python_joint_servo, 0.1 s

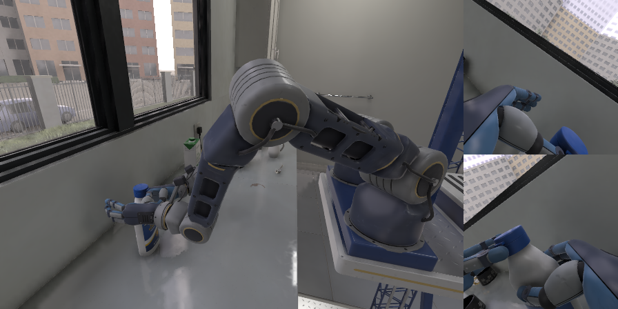R joints -29 71 -22 85 146 71 -66, 817 180 142, 0 98 -20, 100 0 1, 39, tips 15 14 104, 18 65 105, 4 66 105, -10 66 102. L joints 36 61 24 110 155 68 -106, 827 221 202, 78 -63 -5, -63 -78 0, 81, tips 11 14 102, 18 -89 104, 3 -89 105, -11 -90 102. Torso joints 598. Camera 442 655 535, 23 -90 -37, -97 -25 2
right.servo_j([-0.499, 1.243, -0.384, 1.479, 2.540, 1.240, -1.150])
right.gripper.move(0.039)
right.move_thumb(0.015, 0.014, 0.104)
right.move_index(0.018, 0.065, 0.105)
right.move_middle(0.004, 0.066, 0.105)
right.move_ring(-0.010, 0.066, 0.102)
left.servo_j([0.631, 1.058, 0.426, 1.921, 2.709, 1.191, -1.851])
left.gripper.move(0.081)
left.move_thumb(0.011, 0.014, 0.102)
left.move_index(0.018, -0.089, 0.104)
left.move_middle(0.003, -0.089, 0.105)
left.move_ring(-0.011, -0.090, 0.102)
torso.move(0.598)

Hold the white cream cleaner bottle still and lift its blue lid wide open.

right.servo_j([-0.500, 1.247, -0.382, 1.484, 2.537, 1.233, -1.147])
right.gripper.move(0.024)
right.move_thumb(0.016, 0.052, 0.090)
right.move_index(0.017, 0.042, 0.099)
right.move_middle(0.004, 0.053, 0.101)
right.move_ring(-0.010, 0.061, 0.101)
left.servo_j([0.632, 1.037, 0.430, 1.928, 2.721, 1.180, -1.846])
left.gripper.move(0.076)
left.move_thumb(0.013, 0.009, 0.104)
